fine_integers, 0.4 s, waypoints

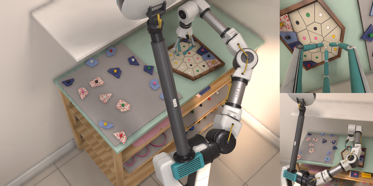R 747 -345 60, 1 1 -100, 69 72 1, 24, tips 0 -18 199, 16 9 199, -16 9 199. Base. Camera -278 423 1445, 52 -26 -81, -45 -89 0
74672,-34452,5993,11650,29127,159,2355,0,-1823,19925,1588,887,19947,-1567,906,19936,0,0,0

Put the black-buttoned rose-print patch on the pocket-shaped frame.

76298,-17609,6076,11321,29237,596,2291,0,-1829,19923,1607,883,19941,-1524,919,19930,-2,-5,0
